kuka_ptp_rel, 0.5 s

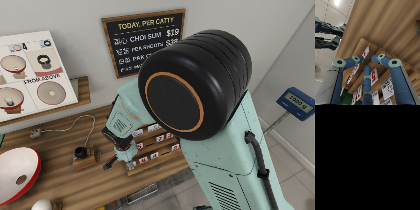R joints -41 26 119 -9 30 37, 306 278 896, -1 -1 -100, 98 20 -1, 23, tips 0 -20 147, 17 10 146, -17 10 147. Torso joints 285. Base. Head -10 48. Camera 49 196 1535, 66 -12 -74, -18 -98 0

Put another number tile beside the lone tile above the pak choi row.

PTP_REL {A1 0.14, A2 2.91, A3 0.39, A4 -1.01, A5 -3.29, A6 1.52}
GRIP(11.8)
SET_thumb({thumb_x 0.0, thumb_y 7.0, thumb_z 0.0})
SET_index({index_x -5.2, index_y -3.1, index_z 0.6})
SET_middle({middle_x 6.2, middle_y -3.7, middle_z 0.9})
